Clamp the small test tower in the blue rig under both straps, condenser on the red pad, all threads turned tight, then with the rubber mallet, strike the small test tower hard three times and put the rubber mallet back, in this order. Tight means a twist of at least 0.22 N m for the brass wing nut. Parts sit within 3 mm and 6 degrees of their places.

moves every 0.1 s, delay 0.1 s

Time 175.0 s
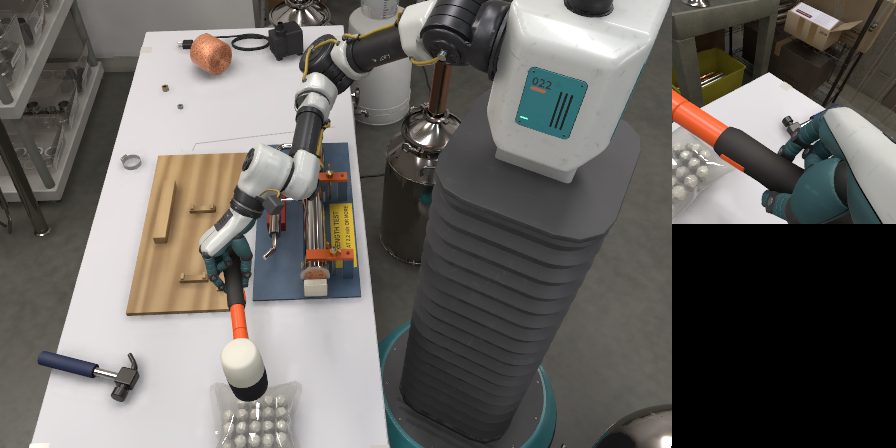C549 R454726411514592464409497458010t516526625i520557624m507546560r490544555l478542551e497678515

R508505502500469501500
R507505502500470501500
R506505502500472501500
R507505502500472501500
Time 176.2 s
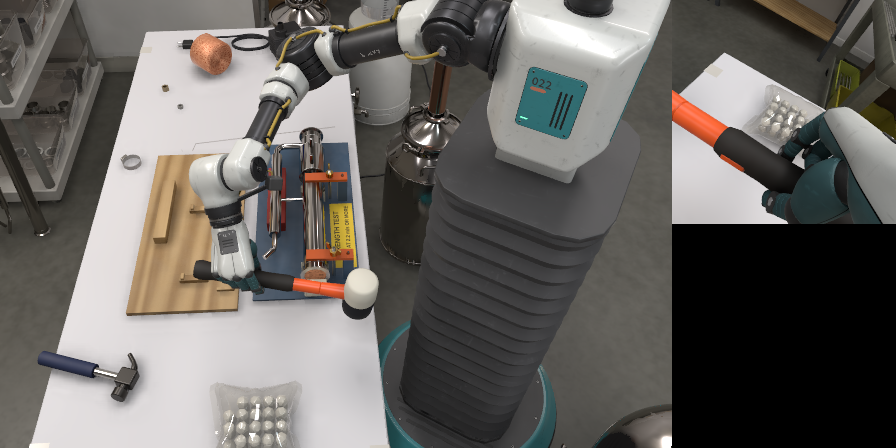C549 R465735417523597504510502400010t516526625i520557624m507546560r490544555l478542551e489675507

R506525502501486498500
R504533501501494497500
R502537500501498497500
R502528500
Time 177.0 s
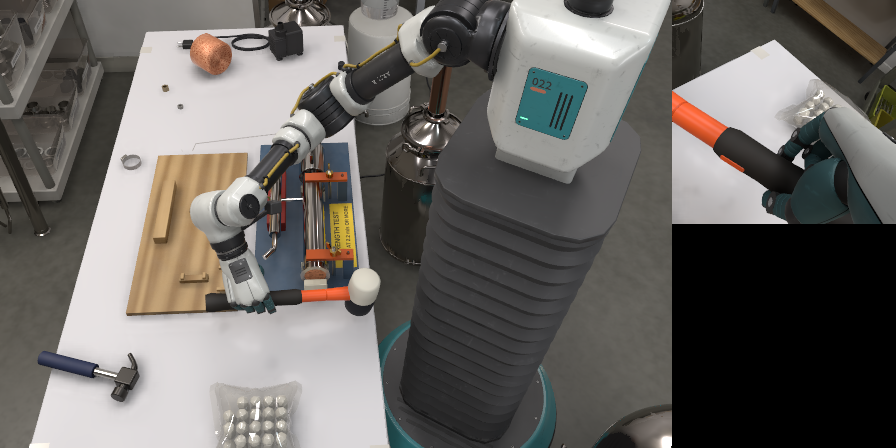C549 R467753418518598510532503405011t516526625i520557624m507546560r490544555l478542551e498693495

hold
hold
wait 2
R502508501502508501500
R503520501504514505500
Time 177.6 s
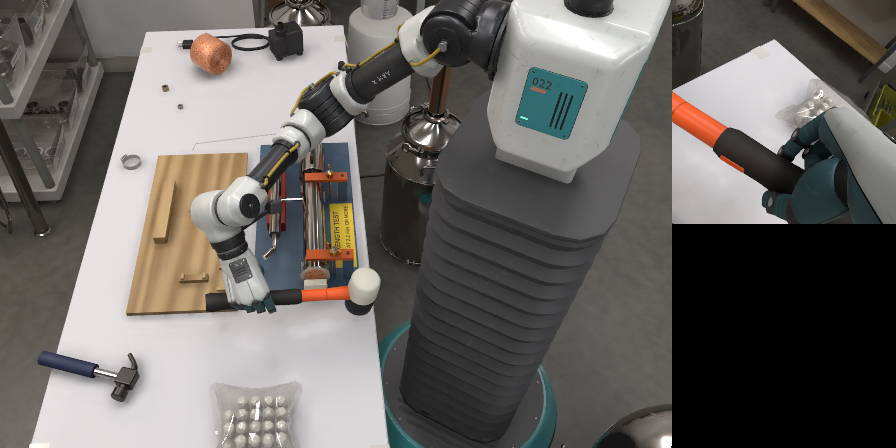C549 R467753418518598510532504405011t516526625i520557624m507546560r490544555l478542551e498693495

R504524501506514506500
R504518498509509506500
R503506494515507507500
R504497489522507509500
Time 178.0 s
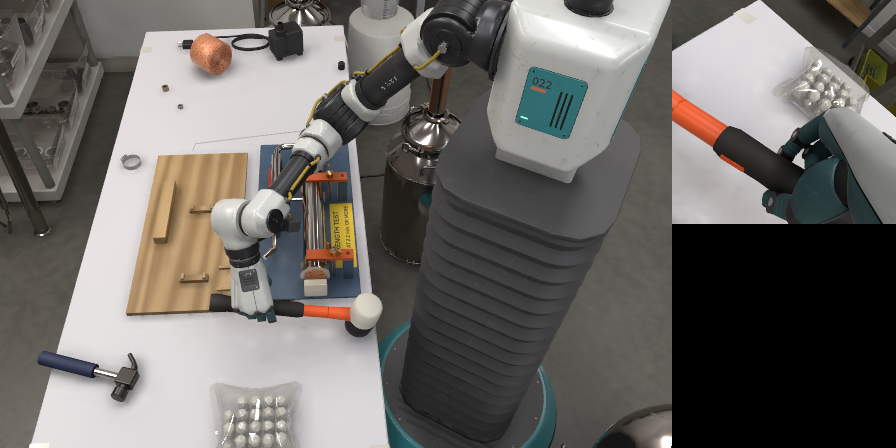C549 R467762418509598516515515402010t515527625i521556623m507546560r490544555l478542551e506698496

R503489485526508513500
R503486483528509515500
R503486484529509516500
R504488484530508516500i499483492
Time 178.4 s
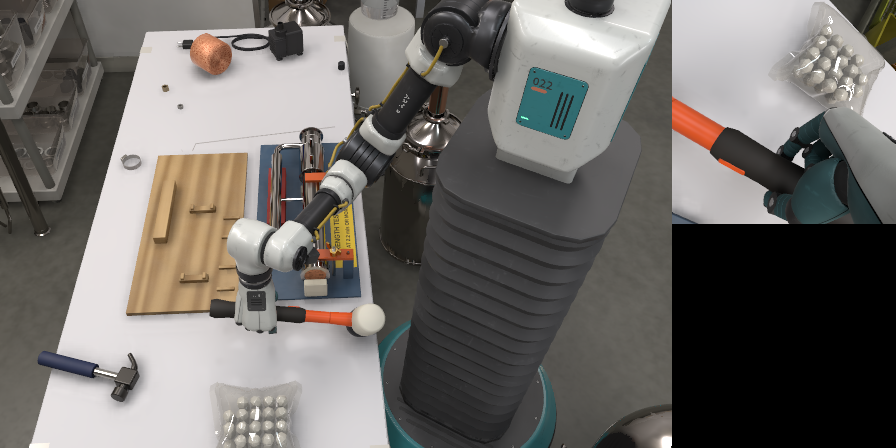C549 R468759414497588547498547412009t514527625i521555623m507546561r490544556l478542551e517709476

R505491485531507516500
R507493485531506515500
R509494486531505514500t497532488i491488494
R509495488529504513500
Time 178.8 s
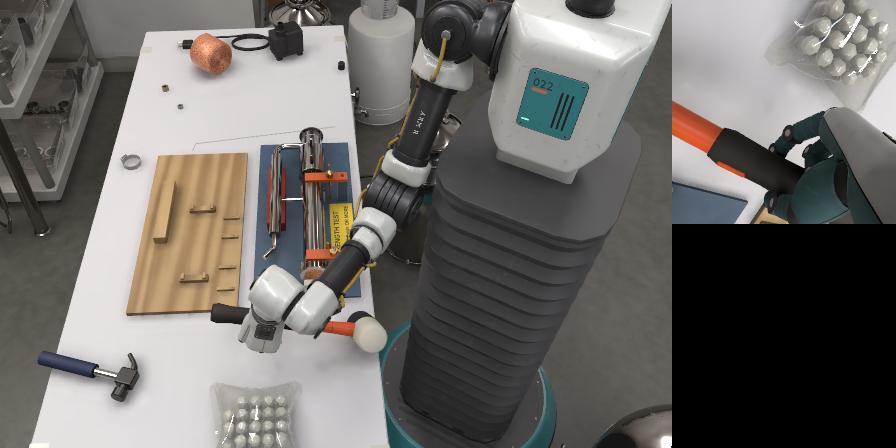C549 R469755409487557581474577442009t514527624i527555623m507547562r490543556l478542551e531709443

R507496492520502509500t499531489i493485493
Rt502526490i498479489
hold
Rt503525491i499478489
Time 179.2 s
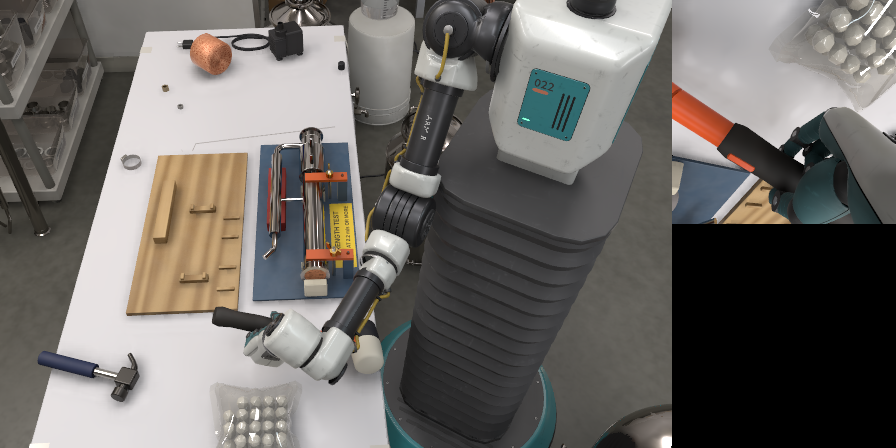C549 R471754407485540590467584457007t511531623i521557624m507547562r490543556l478542551e532705434

hold
R501499501501500497500t501513496i499488495m500499501
Rt499500500i502500500m500500501
Rt500499500i502502500
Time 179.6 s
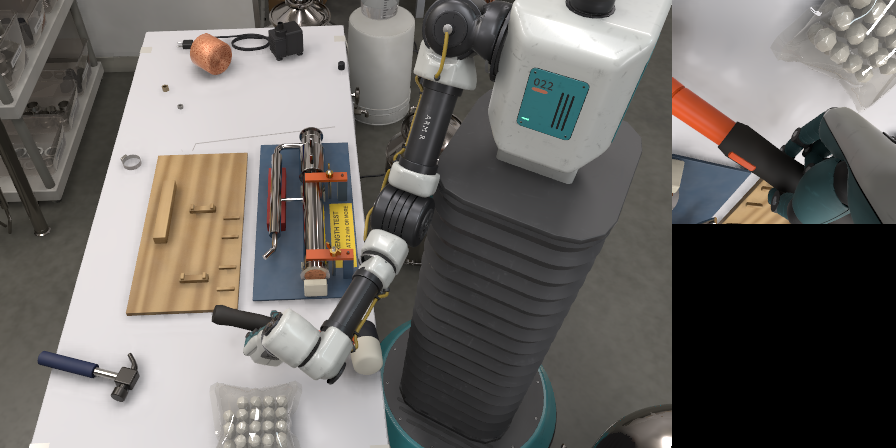C549 R470754407486540591468585458008t512530623i521557624m507547562r490543556l478542551e532705434

Ri501501500
hold
Rt499500500r500500501
R502501499494498499500i499500500m500499501l500500501
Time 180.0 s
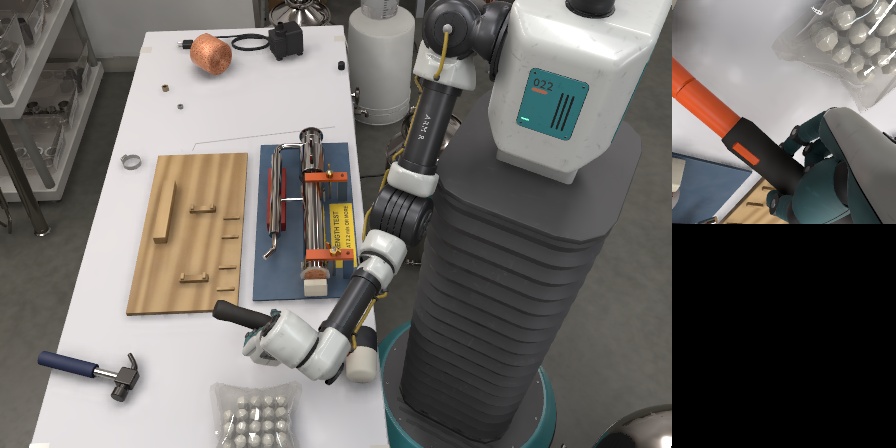C549 R470754407486540591469585458011t512528624i522560624m506547563r490543556l478542551e531705433

R501504497484495498500
R500506496475492497500m500499501
R500506496471491497500t501501499
R500507496471491497500
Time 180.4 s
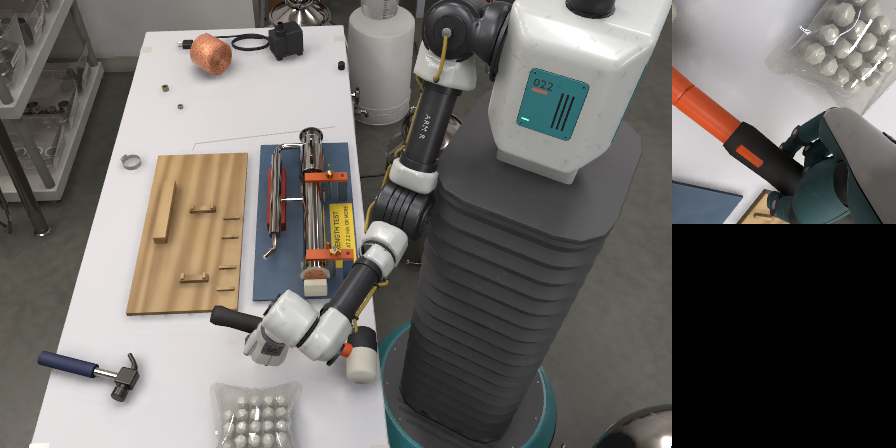C549 R470757406481559578475574438012t511527624i521561625m507546564r490543557l478542552e533709440

R500508496471491497500t501502499i500498499
R499508496471491496500t504500501i497501500m500497511r500497509l501497508
R499508496471491496500t504504500i495501500m500497509r500497508l501497507
R499509496472491496500t503508499i496498499m500499503r500499503l501499503
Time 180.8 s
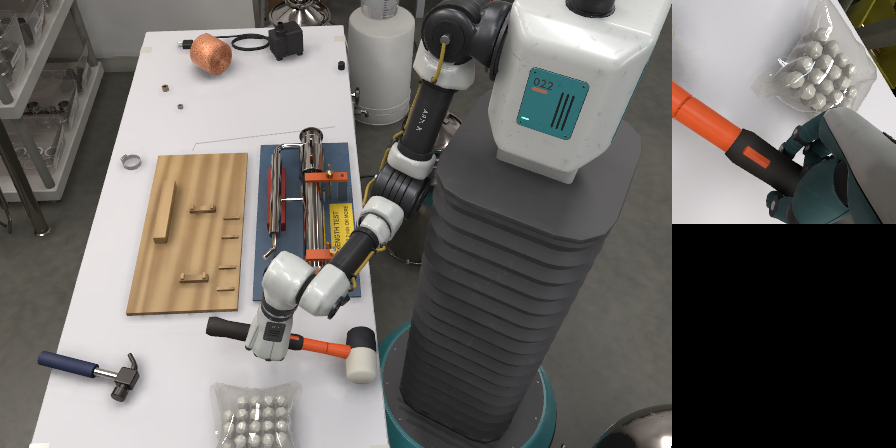C549 R469762403477585547487545412012t513526624i520563625m507544569r490541561l478540556e533714458

R499512497474492494500t501507499i498495498m500500497r500500497l501501498
R497515497477494490500t500505500i500496499m500500497r500500497
R495518496482496486500t499502500i500498500m500500497r500501497l500501498
R494521496487497483500t500501500i500499500m500500499r500501499l500500499
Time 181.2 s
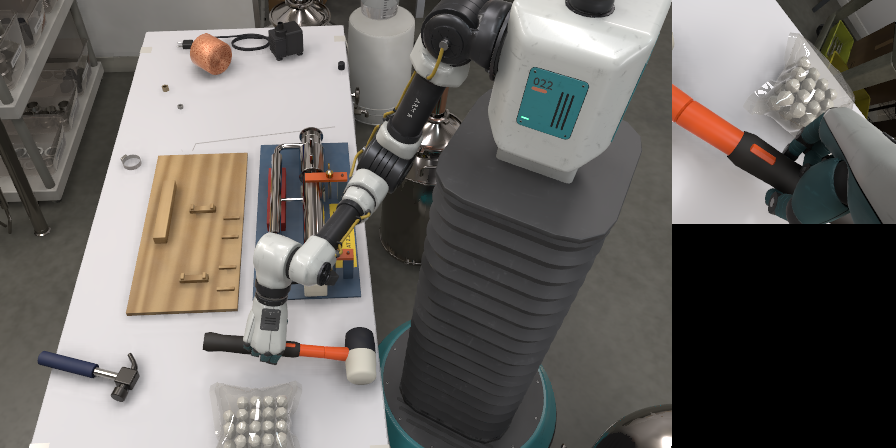C549 R468768400482597514499515401010t514528624i516563625m507544568r490541561l479540555e527713476

R493522496489497482500i499500500m500500501
R494518496491497486500t501500500i499501500m500500502r500500502l501499501
R497514498495499492500m500500503l501499502
R500507499t501500500m500500503r500499503
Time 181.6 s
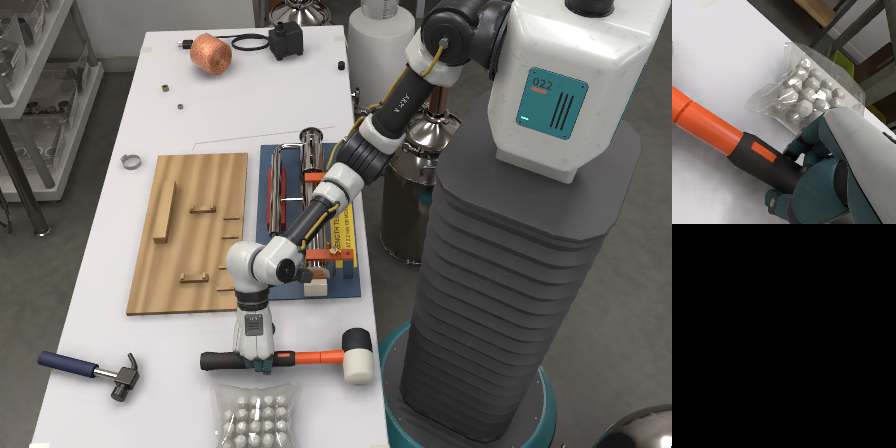C549 R466776398503600501505501400012t514528624i515565625m507544569r490541561l479540555e517709477

R502503500l500500502
Rm500500502
Rr500500501
Ri500499500m499500502r500500501l500500501
hold
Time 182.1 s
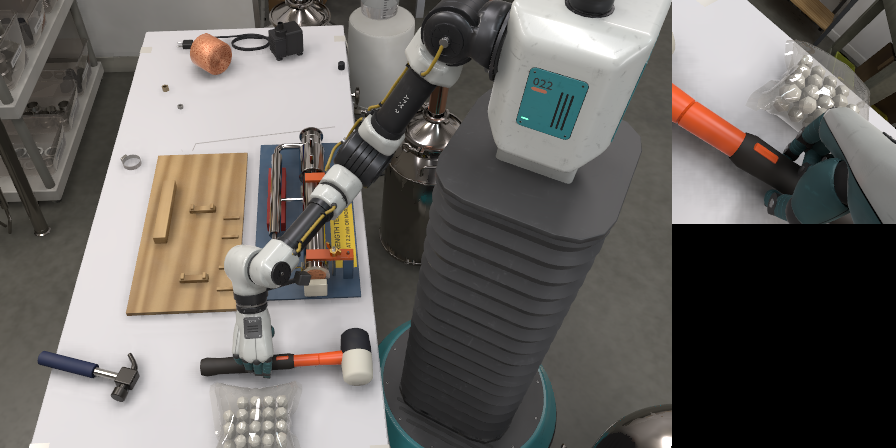C549 R466778398504600500505500400013t514527624i515566625m507543572r490540564l479540558e516709476

Ri500499500r500500501
Rm500500501
R500499499
hold
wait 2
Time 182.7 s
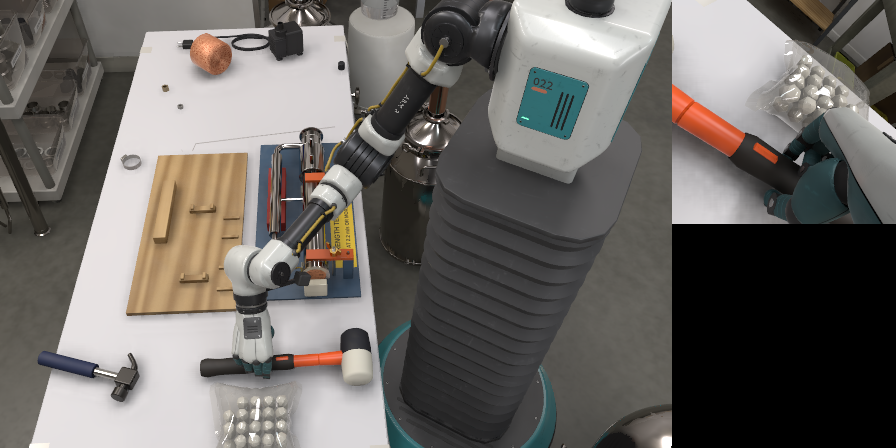C549 R466778398504600500505500400013t514527624i515567626m506543572r490540565l479540558e516709475

Ri500499500
Ri500501500m500500501
Rt500498500i500502500m500500501
Rt500495500i500504500m500500501
Rt500491500i500508500
Rt501494500i500506500m500500501r500500501l500500501
Rm500501502
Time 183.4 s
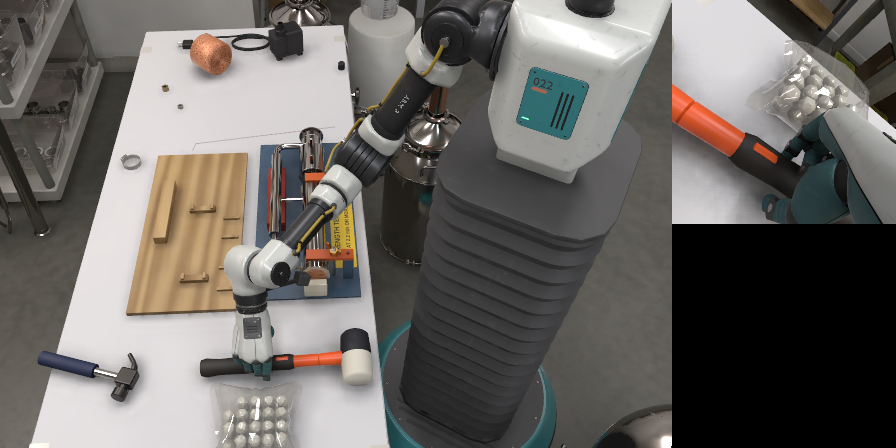C549 R466778398504600500505500400022t514521624i515573626m506543572r490540565l479540558e516709475

hold
Rm500501503
R501499500
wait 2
R501496500m499500502
R501490500
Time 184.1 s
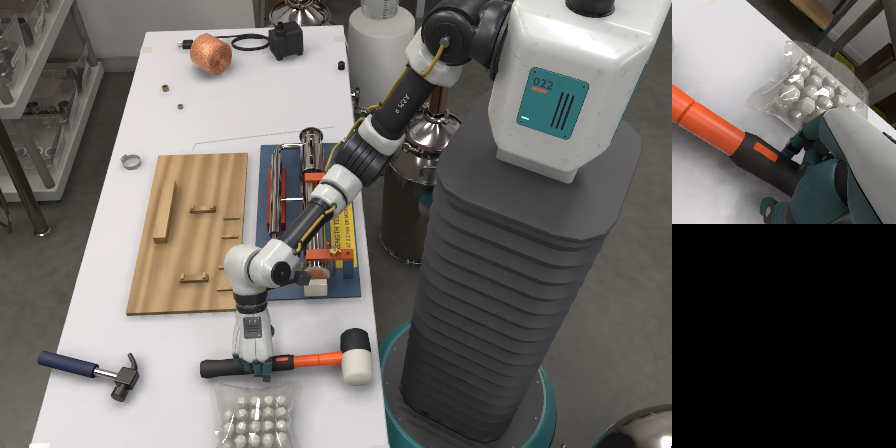C549 R466778398503600500505500400025t515519624i515575626m506544574r490540566l478540559e516709475

R501483499
R500477499m500500499
R500470500
R501461500
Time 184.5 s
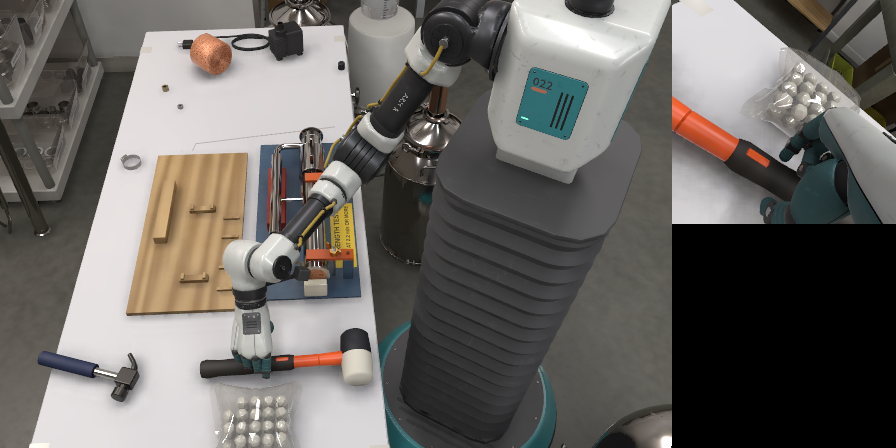C549 R466773398504600500505500400025t515519624i515575626m506544575r490540566l478540559e515708478

R501453500
R501447500
R501445500
R501443499
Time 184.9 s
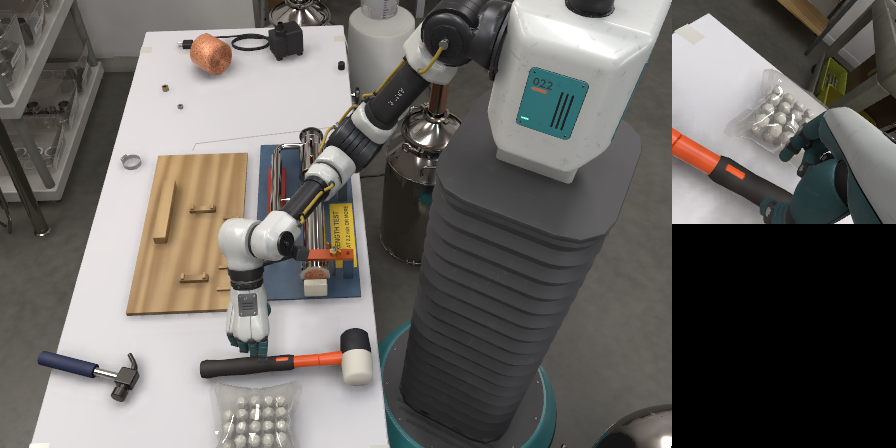C549 R466756398503600500504500400025t515519624i515575626m506544574r490540566l478540559e511705484

R501454499
R501474499
R501492500
hold
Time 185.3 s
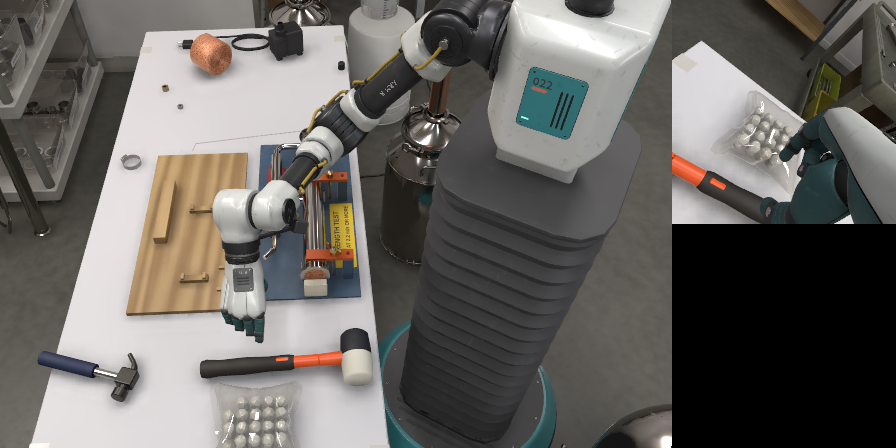C549 R466739398503600500505500400025t515519624i515575626m506544574r490540566l478540559e504700488

hold
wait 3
R501499499
hold
hold
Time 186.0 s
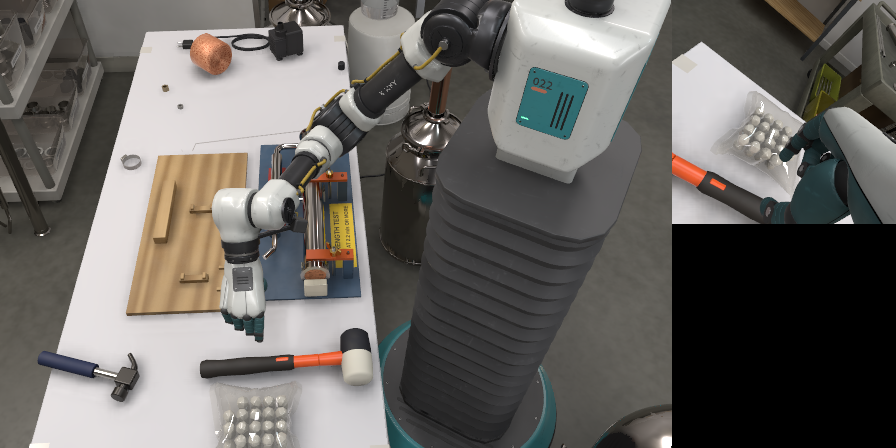C549 R466739398504600500505500400025t515519624i515575626m506544574r490540566l478540559e504700488

hold
hold
hold
hold
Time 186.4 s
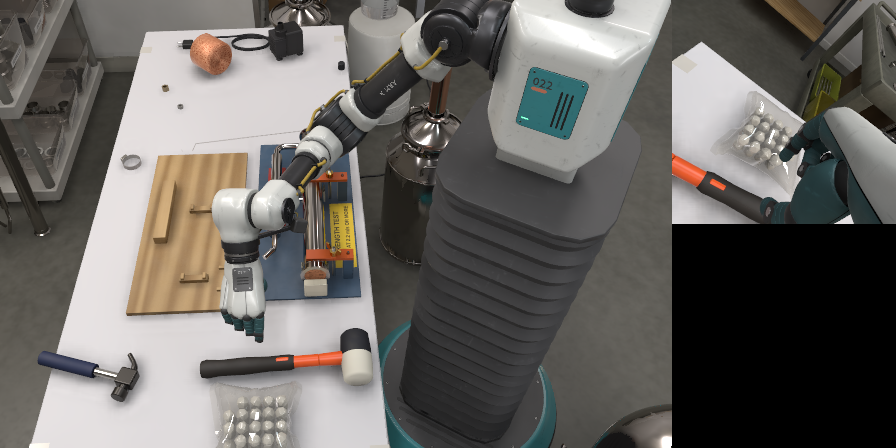C549 R466739398504600500505500400025t515519624i515575626m506544574r490540566l478540559e504700488

hold
hold
hold
hold
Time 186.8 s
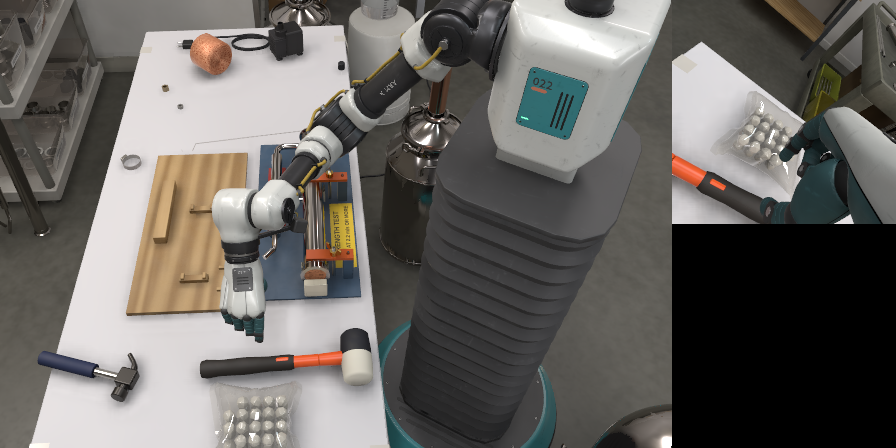C549 R466739398504600500505500400025t515519624i515575626m506544574r490540566l478540559e504700488

done
